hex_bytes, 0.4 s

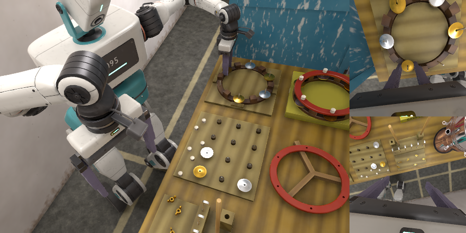R -157 502 287, 0 100 0, -69 0 -72, 128. L 146 789 917, 0 100 0, -38 0 -93, 43. Base. Camera 820, -8 76 64, 99 11 0

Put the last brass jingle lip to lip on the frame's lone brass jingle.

8008008008008008000008008007BA8008008008CF800800800
